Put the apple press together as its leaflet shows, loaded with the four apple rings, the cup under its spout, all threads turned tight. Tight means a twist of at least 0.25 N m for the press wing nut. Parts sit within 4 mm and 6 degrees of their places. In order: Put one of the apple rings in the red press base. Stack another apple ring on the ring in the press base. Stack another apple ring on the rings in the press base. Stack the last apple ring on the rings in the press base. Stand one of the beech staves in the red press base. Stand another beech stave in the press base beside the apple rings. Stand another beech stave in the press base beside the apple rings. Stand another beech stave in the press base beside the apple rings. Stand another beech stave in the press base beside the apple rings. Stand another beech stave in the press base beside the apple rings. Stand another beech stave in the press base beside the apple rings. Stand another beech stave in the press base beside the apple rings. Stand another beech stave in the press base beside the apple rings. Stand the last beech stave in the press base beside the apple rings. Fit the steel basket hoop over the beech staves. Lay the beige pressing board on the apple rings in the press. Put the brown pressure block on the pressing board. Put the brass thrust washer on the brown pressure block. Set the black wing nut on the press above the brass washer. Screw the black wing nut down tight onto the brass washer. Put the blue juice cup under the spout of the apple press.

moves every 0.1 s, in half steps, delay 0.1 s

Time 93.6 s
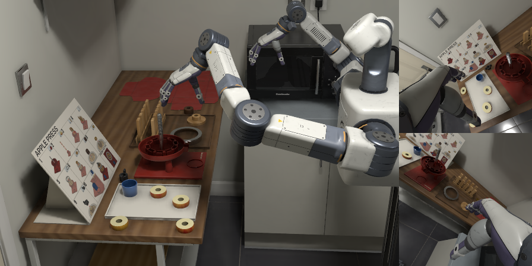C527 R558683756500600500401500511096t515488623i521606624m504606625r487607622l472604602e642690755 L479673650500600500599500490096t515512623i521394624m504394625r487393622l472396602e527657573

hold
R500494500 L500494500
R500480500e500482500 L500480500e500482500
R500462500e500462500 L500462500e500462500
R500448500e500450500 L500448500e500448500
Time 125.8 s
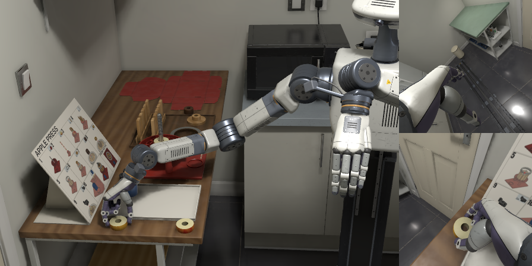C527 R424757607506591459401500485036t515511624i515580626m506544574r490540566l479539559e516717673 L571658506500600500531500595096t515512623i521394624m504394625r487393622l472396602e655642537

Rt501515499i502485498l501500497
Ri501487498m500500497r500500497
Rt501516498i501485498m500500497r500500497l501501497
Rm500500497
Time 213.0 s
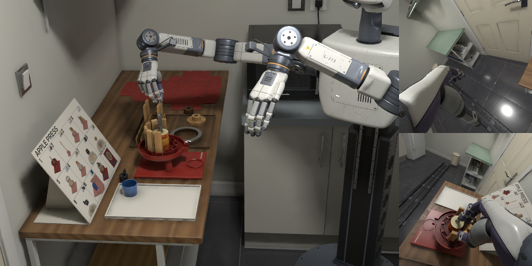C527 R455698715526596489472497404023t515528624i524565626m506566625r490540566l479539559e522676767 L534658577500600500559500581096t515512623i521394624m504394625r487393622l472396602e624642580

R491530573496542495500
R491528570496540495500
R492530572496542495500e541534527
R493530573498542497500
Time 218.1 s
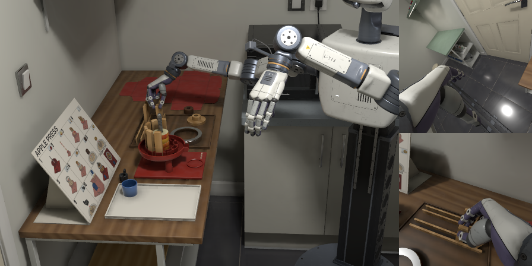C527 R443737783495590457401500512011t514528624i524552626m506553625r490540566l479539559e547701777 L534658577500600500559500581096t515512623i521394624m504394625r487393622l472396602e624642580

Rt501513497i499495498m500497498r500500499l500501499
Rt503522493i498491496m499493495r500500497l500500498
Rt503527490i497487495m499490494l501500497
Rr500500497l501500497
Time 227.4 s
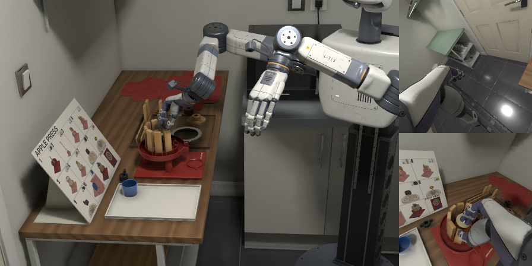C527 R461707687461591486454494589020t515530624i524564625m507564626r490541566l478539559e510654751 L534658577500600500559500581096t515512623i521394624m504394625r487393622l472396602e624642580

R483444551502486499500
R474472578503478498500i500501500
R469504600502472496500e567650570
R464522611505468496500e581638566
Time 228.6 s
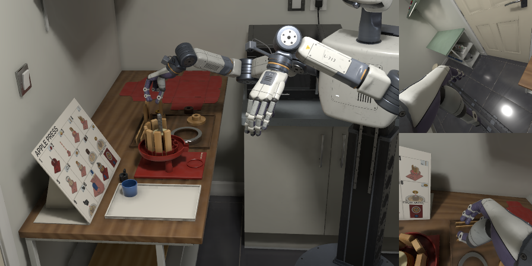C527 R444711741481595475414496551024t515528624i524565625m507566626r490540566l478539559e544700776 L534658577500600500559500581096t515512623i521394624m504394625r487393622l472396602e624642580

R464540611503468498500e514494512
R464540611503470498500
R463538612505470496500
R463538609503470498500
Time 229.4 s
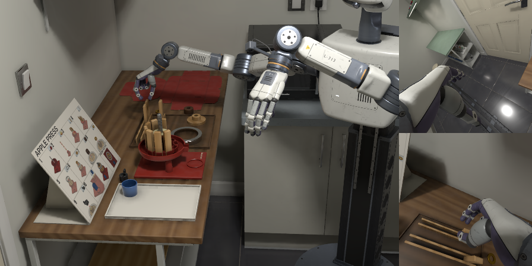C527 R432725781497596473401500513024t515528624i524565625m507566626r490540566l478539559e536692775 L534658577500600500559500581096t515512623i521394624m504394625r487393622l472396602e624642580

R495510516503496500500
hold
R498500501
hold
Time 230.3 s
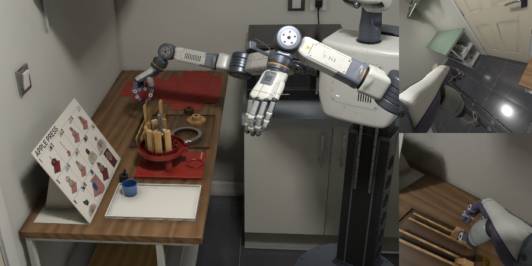C527 R431730785497597474401500510024t515528624i524565625m507566626r490540566l478539559e534692773 L534658577500600500559500581096t515512623i521394624m504394625r487393622l472396602e624642580

R500536500
R501528502
hold
R500504500
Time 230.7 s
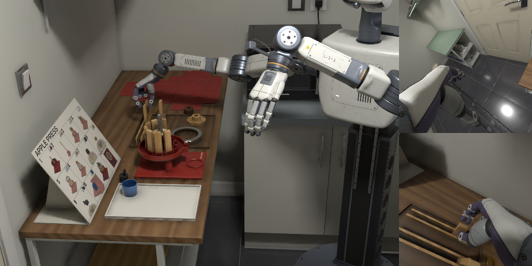C527 R431736785497597474401500510024t515528624i524565625m507566626r490540566l478539559e534694772 L534658577500600500559500581096t515512623i521394624m504394625r487393622l472396602e624642580

hold
Rt500505500i500495500m500494500
hold
Rt500505500i500495500m500494500
Rt500504500i500495500m500494499
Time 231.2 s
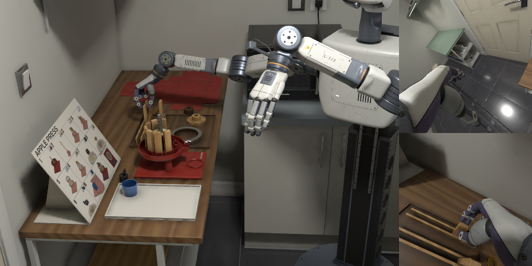C527 R431737785497597474401500510015t515532624i524561625m507561626r490540566l478539559e534694772 L534658577500600500559500581096t515512623i521394624m504394625r487393622l472396602e624642580

Rt500504500i500495500m500494500
Rt500504500i500494500m500494500
Rt500501499i500499499m500499499
Rt501511496i499496498m499496497r500500499l501500499
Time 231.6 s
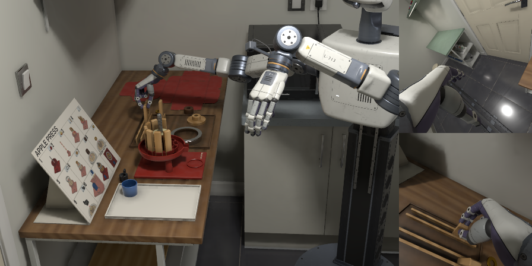C527 R431736785497597474401500510009t515533625i524557626m507556626r490540566l478539559e534694772 L534658577500600500559500581096t515512623i521394624m504394625r487393622l472396602e624642580

Rt502521492i498492496m499492495r500500497l501500497
Rt503526490i497488496m499488494
Rr500500497
Rr500500497l500500498
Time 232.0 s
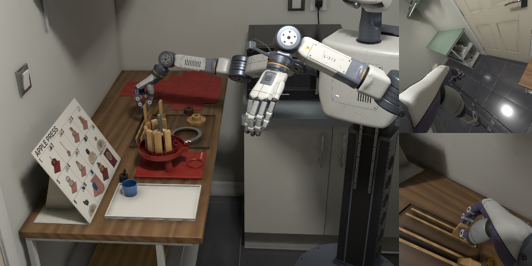C527 R431737785497597474401500510007t515535624i524557625m507557625r490540563l479539557e534694772 L534658577500600500559500581096t515512623i521394624m504394625r487393622l472396602e624642580

Ri498488495l500500498
Rr500500497l500501498
hold
R500496500r500501497l500501498
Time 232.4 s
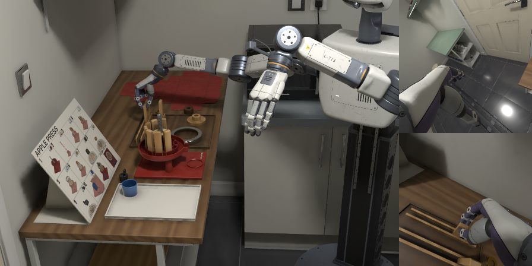C527 R431737785497597474401500510007t515535624i524556625m507557625r490540560l479540554e534695772 L534658577500600500559500581096t515512623i521394624m504394625r487393622l472396602e624642580

R500476497
R502452493
R509424478500502500500r500501498l500501498e516482521
R518412458500504500500e525486526
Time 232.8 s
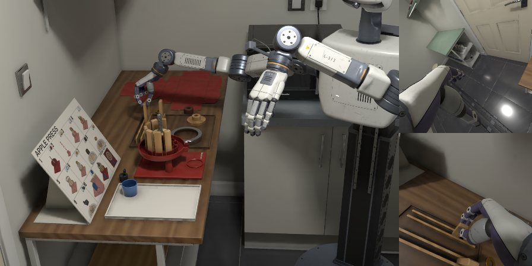C527 R431731784497597474401500510007t515535624i524556625m507557625r490541558l479541553e536693774 L534658577500600500559500581096t515512623i521394624m504394625r487393622l472396602e624642580

R527416431500506500500
R536430412500508500500r499501499
R540444401500510500500
R540450398500512500500
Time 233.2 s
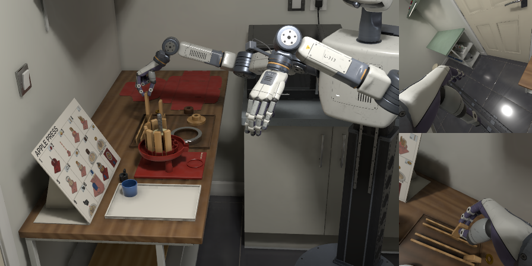C527 R437715770495597475401499515007t515535624i524556625m507557625r490542556l478542551e542694778 L534658577500600500559500581096t515512623i521394624m504394625r487393622l472396602e624642580

R539452397498510501500
R539452397498510501500
R538452395500510500500e494490502
R539452394499510498500e484482499
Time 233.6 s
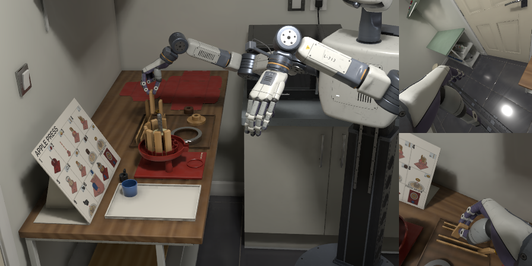C527 R444706750492597476403498522007t515535624i524556625m507557625r490542556l478542551e544694779 L534658577500600500559500581096t515512623i521394624m504394625r487393622l472396602e624642580

R541452395499510498500e476478496
R541450395500510500500e470478490
R539450397500510500500e462472487
R541450395500510500500e453464481
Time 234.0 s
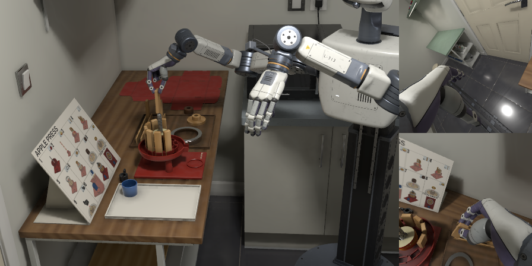C527 R452696730490597477404497529007t515535624i524556625m507557625r490542556l478542551e538690777 L534658577500600500559500581096t515512623i521394624m504394625r487393622l472396602e624642580

R541456395500510500500e447454478
R541464393500510500500
R541488395500510500500
R537512401500510500500
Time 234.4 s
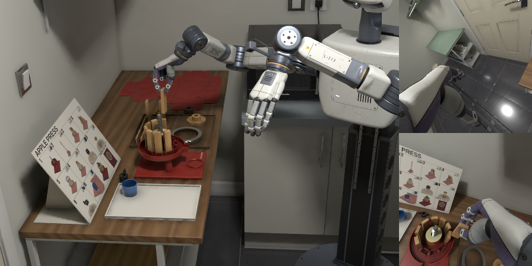C527 R460688709488597477407497536007t515535624i524556625m507557625r490542556l478542551e528681773 L534658577500600500559500581096t515512623i521394624m504394625r487393622l472396602e624642580

R531550418500508500500
R522578440499506498500
R515596463
R508592481
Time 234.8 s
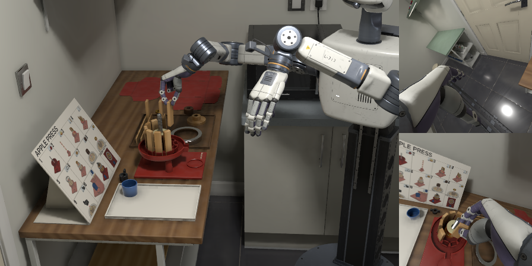C527 R466699694487597478409497541007t515535624i524556625m507557625r490542556l478542551e524677770 L534658577500600500559500581096t515512623i521394624m504394625r487393622l472396602e624642580

R504576495
R502550499
R500526500
hold
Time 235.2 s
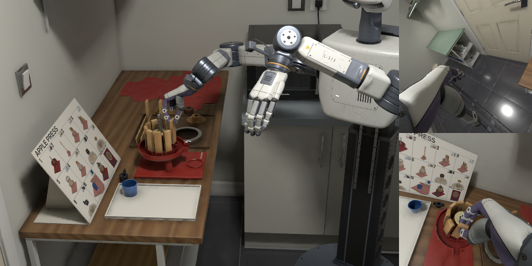C527 R466712693487597478409497541007t515535624i524556625m507557625r490542556l478542551e525678771 L534658577500600500559500581096t515512623i521394624m504394625r487393622l472396602e624642580

Rt504524490r500501500
hold
hold
R500502500499502498500
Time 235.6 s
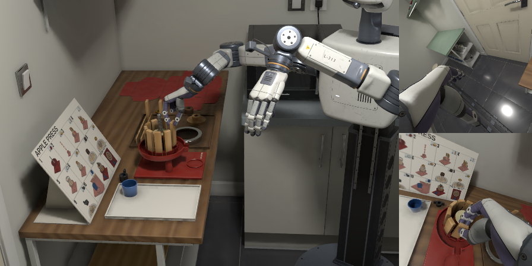C527 R466713693487597478409497541007t515535624i524556625m507557625r490543556l478542551e525678771 L534658577500600500559500581096t515512623i521394624m504394625r487393622l472396602e624642580

R500504500498502497500
R499508498498502497500
R500510500
R500514500
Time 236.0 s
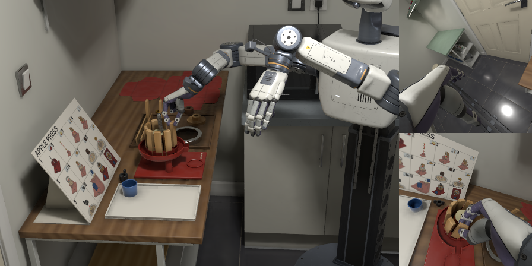C527 R466714693488597477409499542007t515535624i524556625m507557625r490543556l478542551e525678771 L534658577500600500559500581096t515512623i521394624m504394625r487393622l472396602e624642580

R500518500
R500520500e502506499
R500522500e502512496
R500514500e502512496
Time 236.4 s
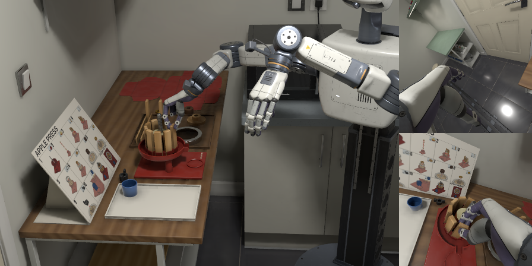C527 R466717693488597477409499542007t515535624i524556625m507557625r490543556l478542551e526679771 L534658577500600500559500581096t515512623i521394624m504394625r487393622l472396602e624642580

hold
hold
hold
Rt502512496i498494498m499493497
Rt500501500i500499500m500499500
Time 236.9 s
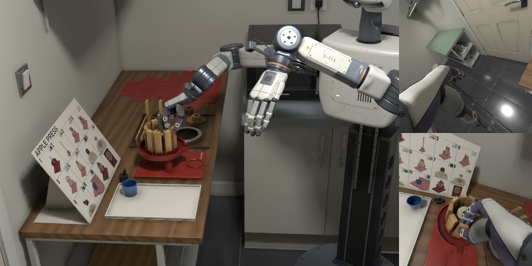C527 R466719693488597477409499543007t515535624i524556625m507557625r490543556l478542551e526680771 L534658577500600500559500581096t515512623i521394624m504394625r487393622l472396602e624642580

Rt500498500i500502500m500502500
Rt500496500i500504500m500504500
Rt500495499i500507499m500507499r500499502l500499501
Rt500496500i500506500r500497503l501497503
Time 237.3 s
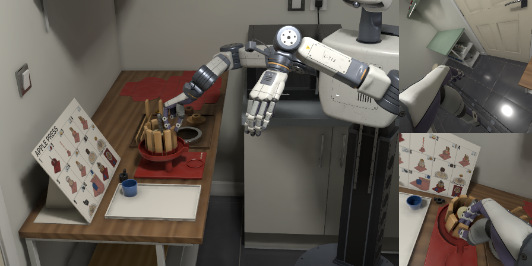C527 R466719693488597477409499543013t515532624i524560625m507560625r490543556l478542551e526680771 L534658577500600500559500581096t515512623i521394624m504394625r487393622l472396602e624642580

Rt500498500i500503500m499503500r500498506l501498505
Rr500499504l500499503
Rt500501500l500500502
Rr500500502l500500502
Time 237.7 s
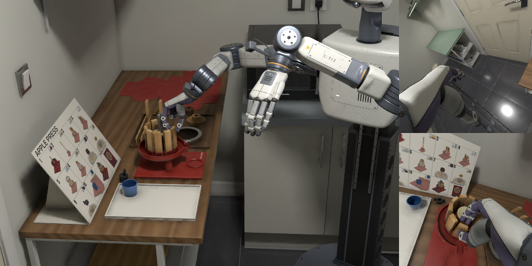C527 R466719693488597477409499543020t515529624i524564625m506564625r490540561l478539555e526680771 L534658577500600500559500581096t515512623i521394624m504394625r487393622l472396602e624642580

R500492500
R500476500r500500502
R500450500r500500502l501500502
R500426500r500500502
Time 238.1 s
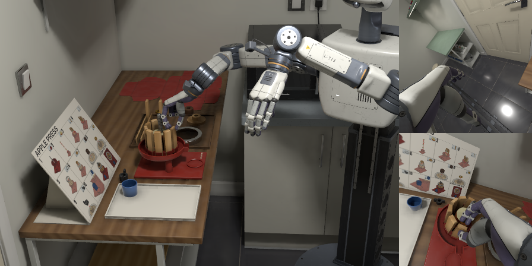C527 R466714693488597477409499543020t515530624i524564625m506564625r490540564l478539557e526680770 L534658577500600500559500581096t515512623i521394624m504394625r487393622l472396602e624642580

R499420508t500498500i500502500m500502500r500500502
R497432522500498500500l500500501
R491458550502496499500r500500501l500500501e522524516
R484484581500492500500e550544532
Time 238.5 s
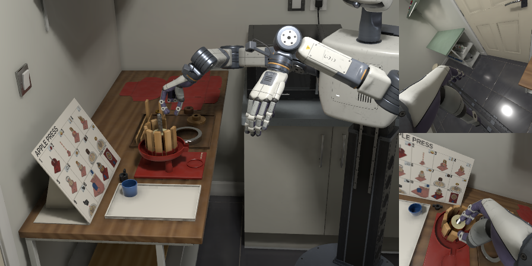C527 R466701697489597477409499541023t515528624i524565625m506566625r490540566l479539559e526682770 L534658577500600500559500581096t515512623i521394624m504394625r487393622l472396602e624642580

R481508603500490500500
R478522613500490500500
R480530614500490500500
R478532613500490500500
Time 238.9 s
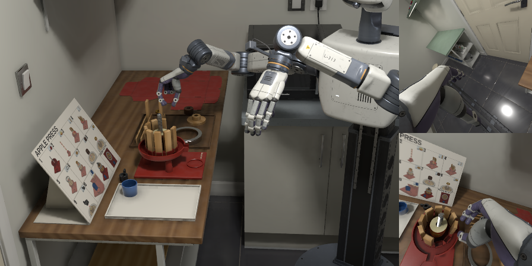C527 R462704718491597476406500535023t515528624i524566625m506566625r490540566l479539560e540693777 L534658577500600500559500581096t515512623i521394624m504394625r487393622l472396602e624642580

R478534613500490500500e564536521
R479532610500490500500e556524517
R478534613500488500500e549518515
R478532613501488502500
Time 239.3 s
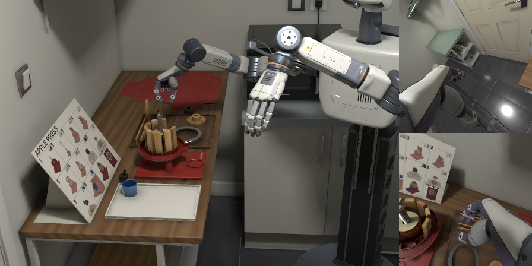C527 R458710739493596475404500528023t515528624i524566625m506566625r490540566l479539560e551699780 L534658577500600500559500581096t515512623i521394624m504394625r487393622l472396602e624642580

R478534613501490502500
R478532613501490502500
R478532613500490500500
R478532613500490500500
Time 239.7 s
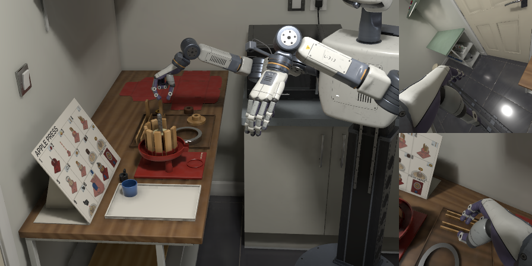C527 R453717762495596474402500520023t515528624i524566625m506566625r490540566l479539560e556701782 L534658577500600500559500581096t515512623i521394624m504394625r487393622l472396602e624642580

R478532613500490500500
R478532613501490502500
R479530604501490502500
R481528593503490500500
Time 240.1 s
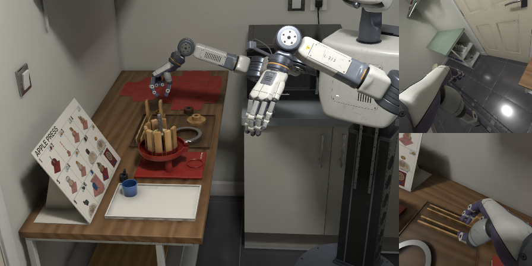C527 R449723784497596474401500514023t515528624i524566625m506566625r490540566l479539560e553699781 L534658577500600500559500581096t515512623i521394624m504394625r487393622l472396602e624642580

R485522572
R491518550501496502500
R495512526
hold
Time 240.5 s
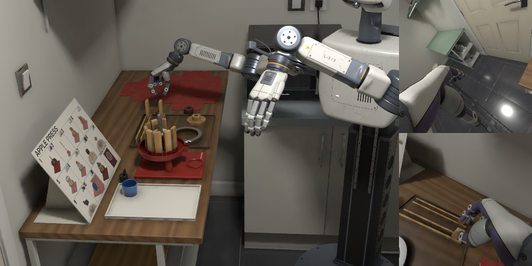C527 R447727795497596474400500510023t515528624i524566625m506566625r490540566l479539560e548697780 L534658577500600500559500581096t515512623i521394624m504394625r487393622l472396602e624642580

R500502500502500499500
hold
R500500500
R500502500
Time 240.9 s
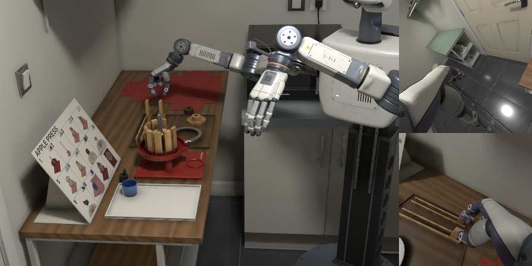C527 R447727795498597474400500510023t515528624i524566625m506566625r490540566l479539560e548696780 L534658577500600500559500581096t515512623i521394624m504394625r487393622l472396602e624642580

R501512502
R503526500
R500538500
R500542500e503510498
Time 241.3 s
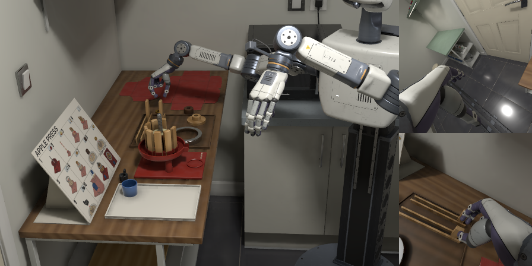C527 R447731795498597474400500510023t515528624i524566625m506566625r490540566l479539560e549698780 L534658577500600500559500581096t515512623i521394624m504394625r487393622l472396602e624642580

R500536500
R500526500
R500514500
hold
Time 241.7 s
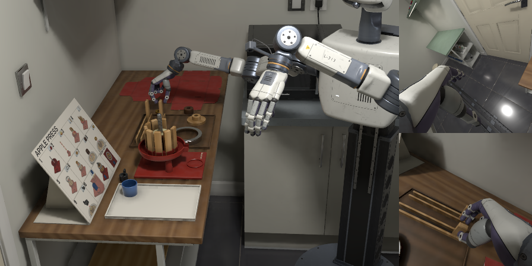C527 R447736795498597474400500510023t515528624i524566625m506566625r490540566l479539560e549699779 L534658577500600500559500581096t515512623i521394624m504394625r487393622l472396602e624642580

hold
Rt500504500i500495500m500495500
hold
Rt500504500i500495500m500495500
Rt500503500i500495500m500495500
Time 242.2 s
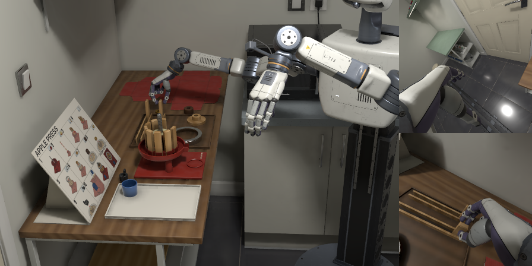C527 R447737795498597474400500510016t515531624i524561625m506562625r490540566l479539560e549699779 L534658577500600500559500581096t515512623i521394624m504394625r487393622l472396602e624642580

Rt500503500i500495500m500495500
Rt500503500i500495500m500495500
Rt500499500i499494500m500495500
Rt501505499i499497499m500498499
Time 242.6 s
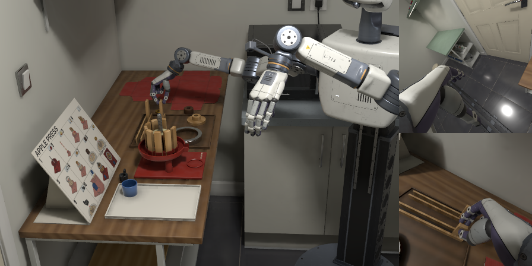C527 R447737795498597474400500510010t515532624i524557626m506557626r490540566l479539560e549699779 L534658577500600500559500581096t515512623i521394624m504394625r487393622l472396602e624642580

Rt502516495i498494497m500494496r500500498l500500498
Rt503526490i498491495m499492494r500500497l501500497
Rt503526489i498489495m499490494
Rt503524490i498488495m499489494r500500497l501501497
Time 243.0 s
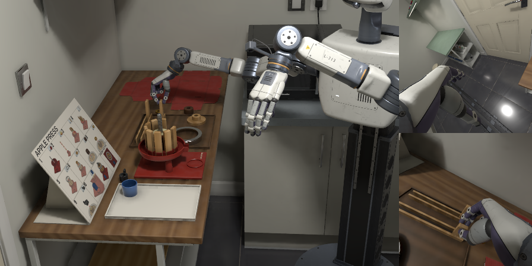C527 R447737795498597474400500510007t515535624i524556625m506556625r490540564l479539557e549699779 L534658577500600500559500581096t515512623i521394624m504394625r487393622l472396602e624642580

Ri497487495m500488495r500500497
Rl500500498
Rr500500497l500500498
hold
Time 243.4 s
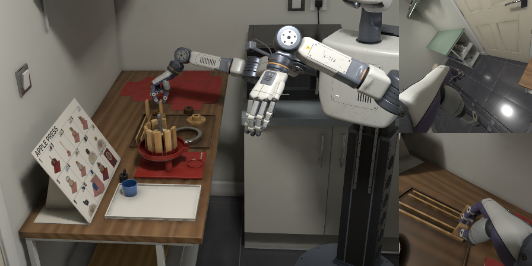C527 R447737795497597474400500510007t515535624i524556625m507556625r490540560l479540554e549699779 L534658577500600500559500581096t515512623i521394624m504394625r487393622l472396602e624642580

R500488500t502523491m498488494r500501497l500501498
R502468499
R503454488500498500500
R507454470500496500500r500501498l500501498
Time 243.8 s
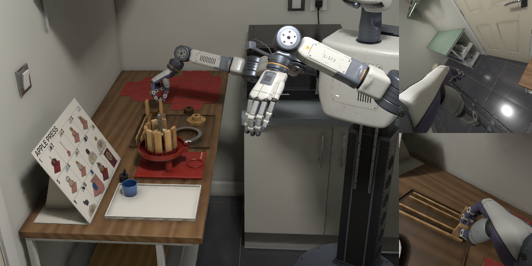C527 R447732794497597474400500510007t515535624i524556625m506556625r490541558l479541552e549698780 L534658577500600500559500581096t515512623i521394624m504394625r487393622l472396602e624642580

R512460443500494500500
R518468418500492500500
R522470397500490500500r499502499
R524474388500490500500
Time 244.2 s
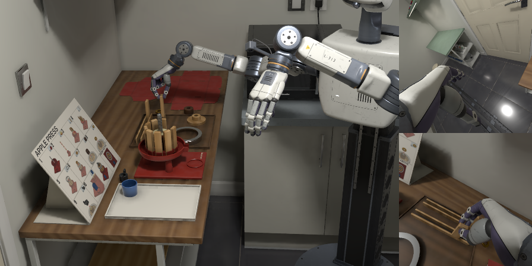C527 R450725780498597475400500505007t515535624i524556625m506556625r490542556l478541551e554700781 L534658577500600500559500581096t515512623i521394624m504394625r487393622l472396602e624642580

R523472386498490501500e520510503
R524474383498490501500
R523472386498488501500
R524474388498488501500
